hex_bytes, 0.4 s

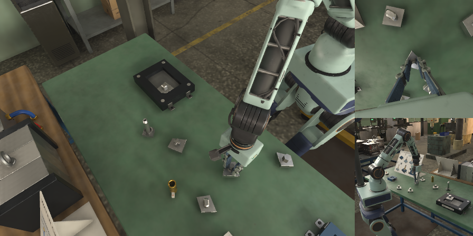R 139 679 271, 0 100 0, -66 0 75, 23. Base. Camera 736, -5 82 57, 100 6 0

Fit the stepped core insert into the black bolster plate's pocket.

7D69534877FC7FF94BE5B800800800
